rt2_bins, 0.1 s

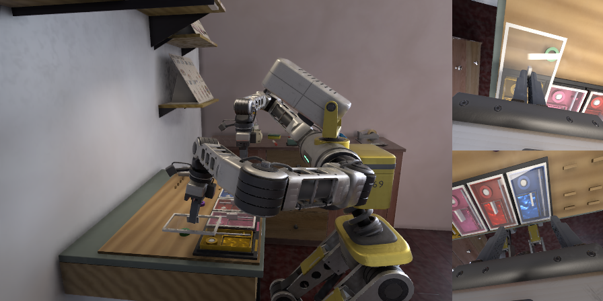R 314 -155 171, 0 0 -100, -7 -100 0, 80. L 454 151 94, 21 -2 -98, -9 -100 0, 4. Base. Camera 296 911 479, 8 -97 -24, -100 -8 -2

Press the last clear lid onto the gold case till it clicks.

0 128 128 128 128 128 128 70 111 129 126 128 127 129 254 128 128 128
